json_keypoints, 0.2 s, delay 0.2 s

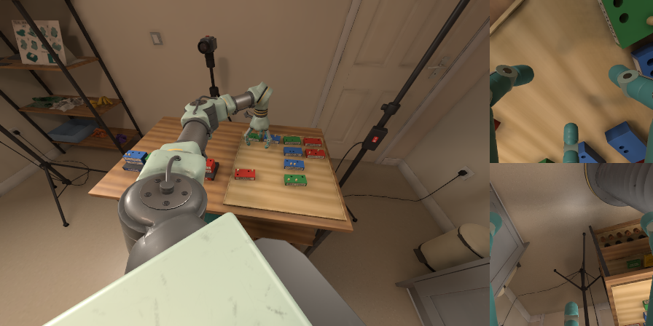R 312 -247 295, 0 0 -100, 0 100 0, 142, tips 0 -82 147, 71 41 147, -71 41 147. L 506 569 67, 0 0 -100, 77 63 0, 85, tips 0 50 147, 44 -26 147, -43 -25 146. Base. Head 55 45. Camera 72 68 576, 40 58 -71, 82 -57 0
{"right": {"points": [312.1, -247.2, 415.1, 311.9, -328.4, 295.1, 311.9, -166.3, 295.0], "thumb": [0.0, -81.8, 146.7], "index": [70.7, 40.8, 146.7], "middle": [-70.7, 40.8, 146.7]}, "left": {"points": [506.0, 568.7, 187.2, 546.6, 602.0, 67.2, 465.6, 535.5, 67.2], "thumb": [0.0, 50.5, 147.0], "index": [43.6, -25.5, 146.6], "middle": [-43.2, -25.4, 146.2]}, "base": [0.0, 0.0, 0.000], "head": [0.960, 0.785]}

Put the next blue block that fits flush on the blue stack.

{"right": {"points": [309.4, -248.2, 415.4, 309.3, -329.2, 295.4, 309.3, -167.1, 295.4]}, "left": {"points": [503.0, 567.8, 189.0, 544.2, 601.3, 69.2, 463.0, 534.7, 68.8], "thumb": [0.0, 51.5, 147.0], "index": [44.0, -25.7, 146.6], "middle": [-43.5, -25.5, 146.2]}, "base": [19.1, 3.0, 0.000]}
